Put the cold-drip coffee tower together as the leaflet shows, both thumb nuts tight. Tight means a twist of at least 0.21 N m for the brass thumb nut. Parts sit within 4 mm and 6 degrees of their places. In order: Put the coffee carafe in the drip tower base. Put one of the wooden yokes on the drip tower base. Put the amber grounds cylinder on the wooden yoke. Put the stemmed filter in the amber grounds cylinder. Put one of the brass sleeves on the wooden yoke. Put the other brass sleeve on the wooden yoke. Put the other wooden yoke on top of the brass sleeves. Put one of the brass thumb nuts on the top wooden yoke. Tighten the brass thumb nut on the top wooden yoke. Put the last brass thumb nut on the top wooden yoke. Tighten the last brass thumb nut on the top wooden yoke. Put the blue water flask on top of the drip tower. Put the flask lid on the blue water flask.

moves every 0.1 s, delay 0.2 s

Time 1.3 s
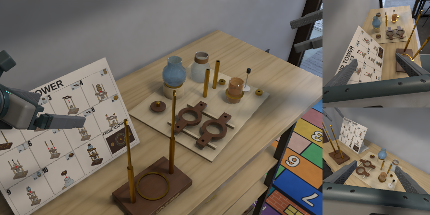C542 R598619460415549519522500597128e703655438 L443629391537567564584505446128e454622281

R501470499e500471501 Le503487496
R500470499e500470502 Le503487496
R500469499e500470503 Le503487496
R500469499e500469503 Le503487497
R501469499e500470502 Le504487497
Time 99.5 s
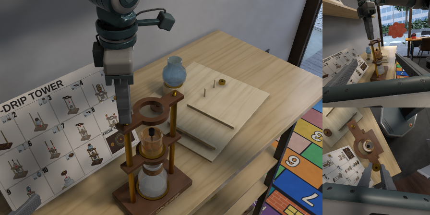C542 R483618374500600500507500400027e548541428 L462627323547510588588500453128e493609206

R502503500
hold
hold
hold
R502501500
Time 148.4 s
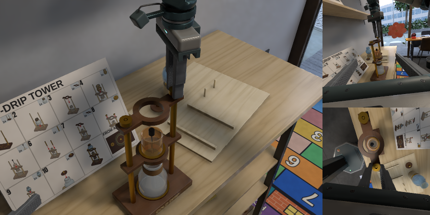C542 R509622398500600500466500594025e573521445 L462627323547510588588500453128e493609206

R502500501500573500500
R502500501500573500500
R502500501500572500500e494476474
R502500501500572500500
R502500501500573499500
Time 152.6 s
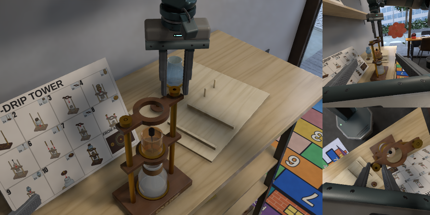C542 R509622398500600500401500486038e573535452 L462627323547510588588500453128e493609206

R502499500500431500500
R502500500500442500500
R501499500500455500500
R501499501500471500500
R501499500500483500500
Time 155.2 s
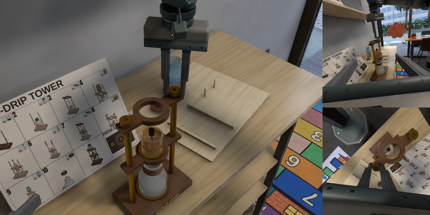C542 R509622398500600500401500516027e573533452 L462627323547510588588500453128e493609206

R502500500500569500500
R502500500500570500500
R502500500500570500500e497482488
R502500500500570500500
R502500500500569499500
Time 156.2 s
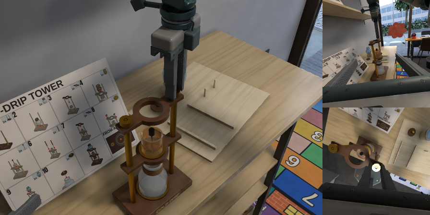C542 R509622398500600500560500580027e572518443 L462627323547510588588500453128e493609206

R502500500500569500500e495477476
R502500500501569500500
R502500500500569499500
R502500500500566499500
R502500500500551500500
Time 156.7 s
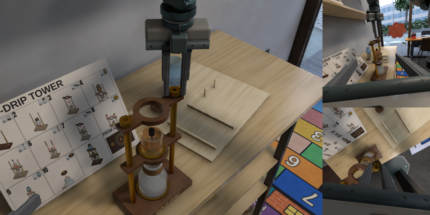C542 R509622398500600500600501504027e572508435 L462627323547510588588500453128e493609206

R502500500501532500511
R502500500501516500500
hold
R501498501500502500500
hold
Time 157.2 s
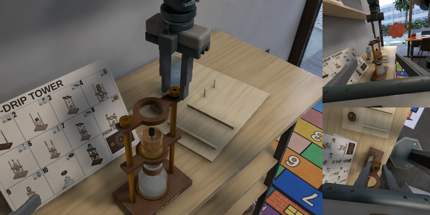C542 R509622398500600500581500441038e570502427 L462627322547510588588500453128e493609206

hold
hold
R501499500500492500500
R501499500500482500500
R501499500500464500500
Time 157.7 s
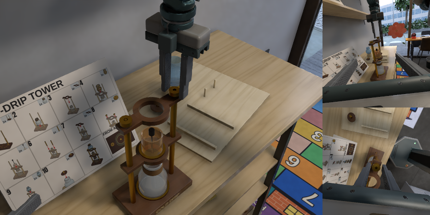C542 R509622398500600500581500441038e570501427 L462627323547510588588500453128e493609206

R502499500500448500500
R502499501500437500500
R502499501500432500500
R502499501500430500500
R501499500500429500500
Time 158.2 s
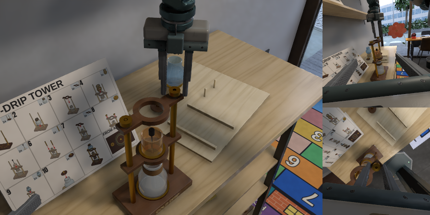C542 R509622398500600500600500498038e571507433 L462627323547510588588500453128e493609206

R501500500499429500500
R501500500499429500500e500525518
R502500500499430501500
R502499500500430501500
R502499500500429501500
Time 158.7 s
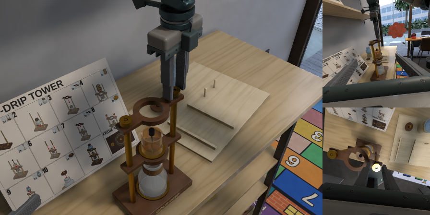C542 R509622398501600500564500577038e572518443 L462627323547510588588500453128e493609206

R502499500500429500500e499521511
R501499501500429500500
R501500500500429500500
R502500501500429500500e499519508
R502500500500430500500
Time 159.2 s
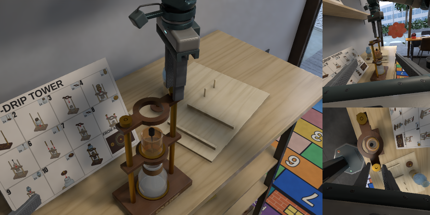C542 R509622398500600500460500592038e572526448 L462627323547510588588500453128e493609206

R502499500500430500500
R502499500500429500500e498517506
R501499500500429500500
R502499500500429500500
R502499500500429500500e498515504
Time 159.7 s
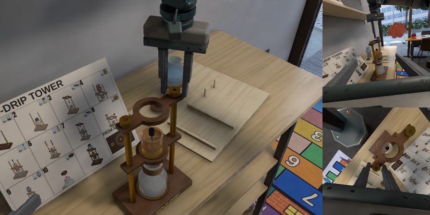C542 R509622398500600500403500526038e573533451 L462627323547510588588500453128e493609206

R502499500500429500500
R501499501500429500500
R502500500500432500500e499512503
R502500500500442500500
R502499500500455500500
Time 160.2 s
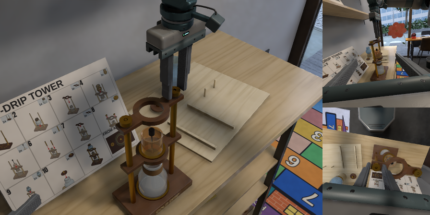C542 R509622398500600500426500432038e573539454 L462627323547510588588500453128e493608206

R501499500500471500500
R501499500500483500500
hold
R502499500500496500500
hold
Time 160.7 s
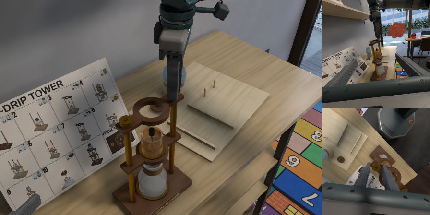C542 R509622398500600500479500402038e572542454 L462627323547510588588500453128e493609206

R502499500500500500462
hold
hold
hold
hold
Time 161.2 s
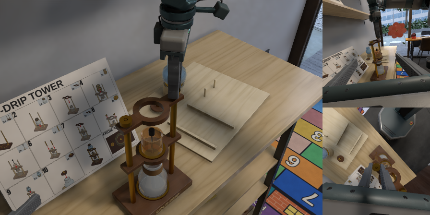C542 R509622398500600500481500402025e572542454 L462627323547510588588500453128e493609206

hold
R502499500500521500500
R502499500500543500500
R502500500500560500500e499490496
R502500500500567500500
R502500500500569500500
R502500500500569500500e499487495
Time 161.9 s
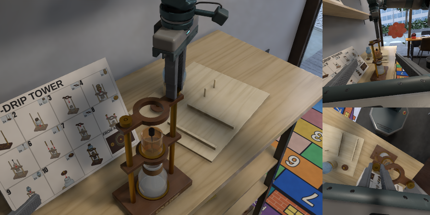C542 R509622398500600500455500411025e572541454 L462627323547510588588500453128e493609206

R502500500500569500500
R501500500500569500500
R501500500500570500500
R501500500500570500500e498486492
R501500500500570500500
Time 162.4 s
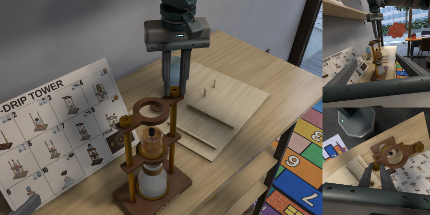C542 R509622398500600500400500496025e573535452 L462627323547510588588500453128e493609206

R501500500500569500500
R501500500500569500500e498483491
R501500500500569500500
R501500500500570500500
R501500500500570500500
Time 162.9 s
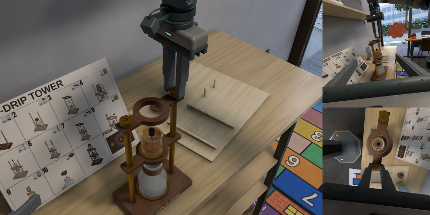C542 R509622398500600500441500581025e573529449 L462627323547510588588500453128e493609206

R501500500500570500500e498481487
R501500500500569500500
R501500500500569500500
R501500500500570500500
R501500500500570500500e496479481
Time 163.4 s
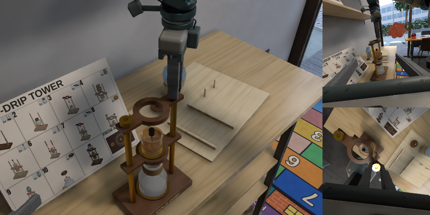C542 R509622398500600500535500594025e572521445 L463627323547510588588500453128e493609206

R501500500500570500500
R501500500500569500500
R501500500500569500500
R501500500500569500500
R501500500500566499500
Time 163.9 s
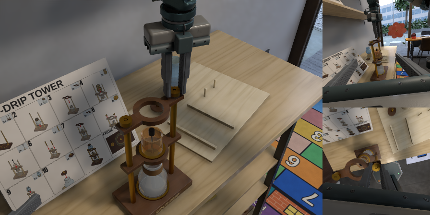C542 R509622398500600500597500523025e572512438 L462627323547510588588500453128e493609206

R501500500500551499500
R501500500500532500513
R501500500500516500500
hold
R502499501
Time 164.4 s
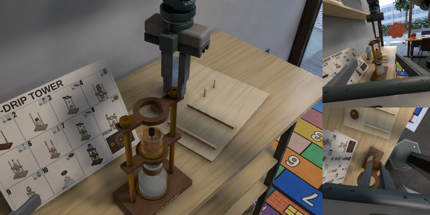C542 R509622398500600500584500445032e571504430 L462627322547510588588500453128e493609206

hold
hold
hold
hold
R502498500500492500500
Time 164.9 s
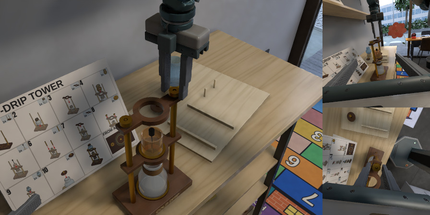C542 R509623398500600500580500441038e570503429 L462627323547510588588500453128e493609206

R502498500500482500500
R502498500500464500500
R502499500500448500500
R502500501500437500500e500522522
R502500501500432501500
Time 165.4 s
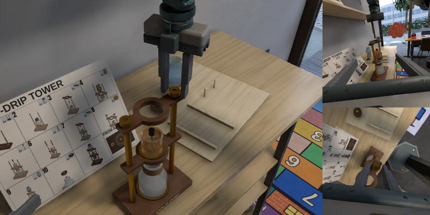C542 R509622398500600500590500456038e571505431 L462627322547510588588500453128e493609206

R501499500500431501500
R502499500500430500500
R501499500500430500500
R501499500500430500500
R501500500500430501500e500524515
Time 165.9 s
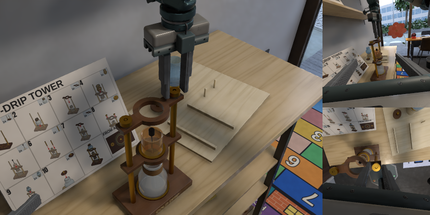C542 R509622398500600500589500546038e572514440 L462627323547510588588500453128e493608206

R502499500499429501500
R502499500500429500500
R502499501500429500500e499520510
R502500500500430500500
R501500500500430500500
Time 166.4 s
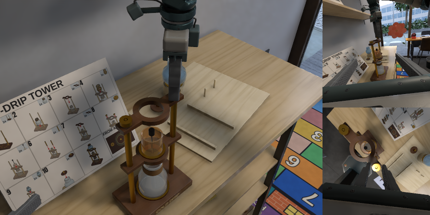C542 R509622398500600500500500600038e573524447 L462627323547510588588500453128e493609206

R502499500500430500500
R502499501500430500500e499518507
R502499500499429500500
R502499500499429500500
R501500500500429500500e498515505
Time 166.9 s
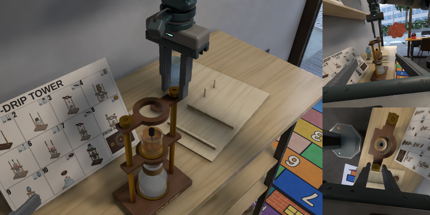C542 R509622398500600500422500563038e573531451 L462627323547510588588500453128e493609206

R501500500500430500500
R502499500500430500500
R502499500500430500500e498514503
R502499501500430500500
R502500500500429500500
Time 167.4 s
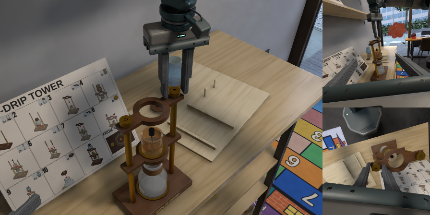C542 R509622398500600500405500468038e572537453 L462627323547510588588500453128e493608206

R502499500500429500500e498512502
R501499500500431500500
R501499500500442500500
R501499500500455500500
R502499500500471500500
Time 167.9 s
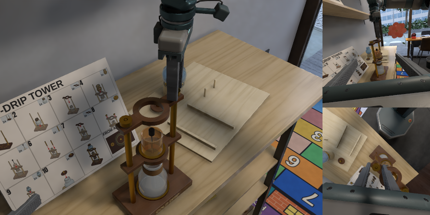C542 R509622398500600500484500401038e572542454 L462627323547510588588500453128e493609206

R502500500500483500500
hold
hold
R502499500500499501500
R502499500500499501462
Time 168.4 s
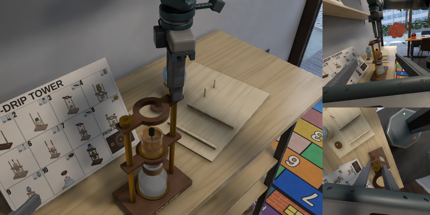C542 R509622398500600500518500402038e572545455 L462627323547510588588500453128e493609206

hold
R501499501500500500500
hold
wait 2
R501499500500522500500e499495498
R501499500500544500500
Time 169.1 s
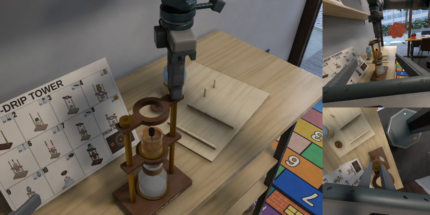C542 R509622398500600500519500402025e572545455 L462627323547510588588500453128e493609206

R501499500500560500500
R501499500500566500500e499489496
R502499500500568500500
R502499500500569500500
R502499500500569500500e499487495
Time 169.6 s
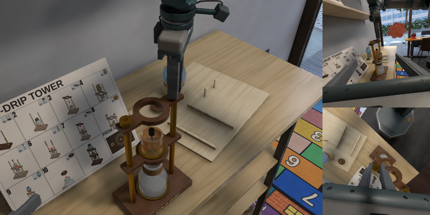C542 R509622398500600500473500404025e572542454 L462627323547510588588500453128e493609206

R502499500500570500500
R501499500500570500500
R501499500500570500500e498487494
R501499500500569500500
R502499500500569500500
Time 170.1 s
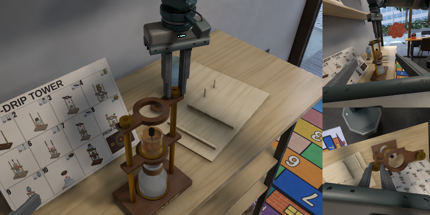C542 R509622398500600500405500468025e573537453 L462627323547510588588500453128e493609206

R502499500500569500500e498485492
R502499500500569500500
R502499500500569500500
R502499500500569500500e498483490
R502499500500570500500
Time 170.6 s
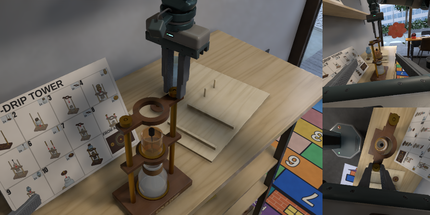C542 R509622398500600500427500568025e573531450 L462627323547510588588500453128e493609206

R502499500500570500500
R502499500500570500500e497482487
R502499500500569500500
R502499500500569500500
R502499500500569500500e496481484
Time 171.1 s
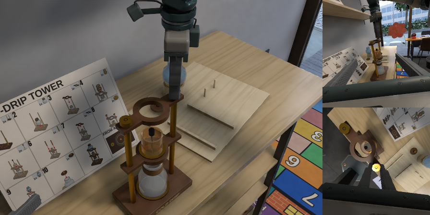C542 R509622398500600500517500599025e572523447 L462627323547510588588500453128e493609206

R502499500500569500500
R502499500500569500500
R502499500500569500500e495478478
R502499500500569500500
R502499500500569500500
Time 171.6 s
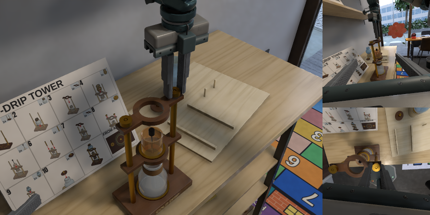C542 R509623398500600500591500542025e572515441 L462627323547510588588500453128e493609206

R501499500500567500500
R501499500500551500500
R501499500500532500513
R501499500500516500500
hold
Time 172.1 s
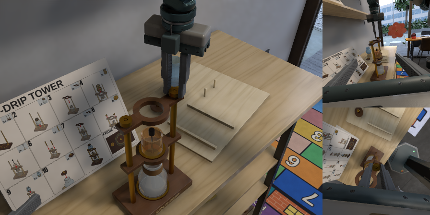C542 R509623398500600500588500452025e571505431 L462627323547510588588500453128e493609206

hold
R502499500500500500500
hold
R502499500
hold
hold
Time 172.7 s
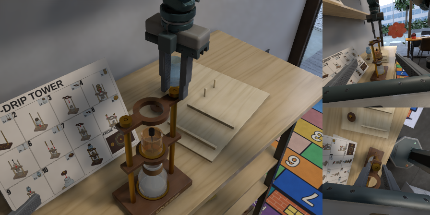C542 R509622398500600500581500441038e570504430 L462627323547510588588500453128e493609206

R502500501500492500500
R502500501500482500500
R502500500500464500500
R502499500500448500500
R502499500500437500500
R502499501500432500500
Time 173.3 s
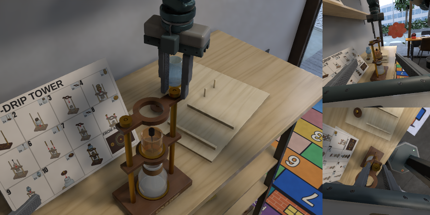C542 R509623398500600500593500463038e571506432 L462627322547510588588500453128e493609206

R501499501500431500500
R501499500500430500500e500524518
R501500500500430500500
R502500500499430500500
R502499501499430501500e501523515
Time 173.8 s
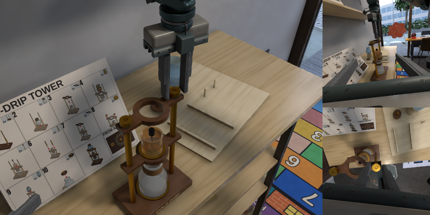C542 R509623398500600500584499554038e572516441 L462627323547510588588500453128e493609206

R502499501499430501500
R502499500500429501500
R502499500500429500500
R502500500500429500500e498519508
R501499500500430500500
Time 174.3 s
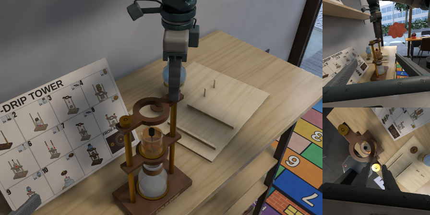C542 R509623398500600500500500600038e573524447 L462627323547510588588500453128e493609206

R501499500500430500500
R502499500500430500500
R502500500500430500500e498517506
R502500500500429500500
R502500500500429500500
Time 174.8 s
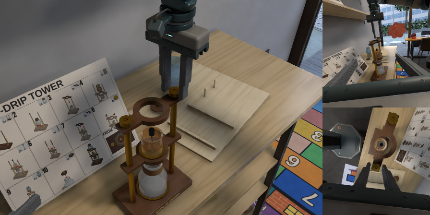C542 R509622398500600500416500554038e572532451 L462627323547510588588500453128e493609206

R501499500500429500500e498515504
R502499501500430500500
R501499501500430500500
R502499500500430500500e498514503
R502499500500429500500
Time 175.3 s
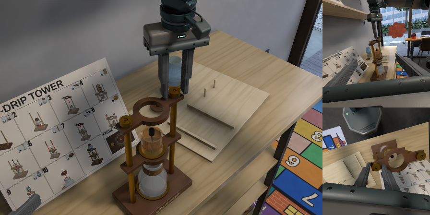C542 R509623398500600500409500459038e572538453 L462627323547510588588500453128e493609206

R502499500500429500500
R502500500500432500500e499510502
R501500500500442500500
R501499500500455500500
R502499500500471500500
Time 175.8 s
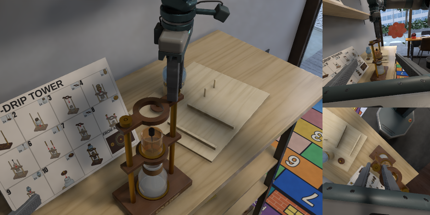C542 R509623398500600500483500401038e572543455 L462627323547510588588500453128e493609206

R502499500500483500500
hold
hold
hold
R501499500500499500462
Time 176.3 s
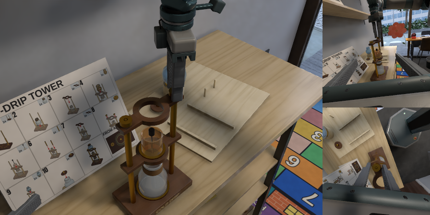C542 R509623398500600500518500402038e572545455 L462627323547510588588500453128e493609206

hold
hold
hold
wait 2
R502499500500523500500
R502499500500545500500
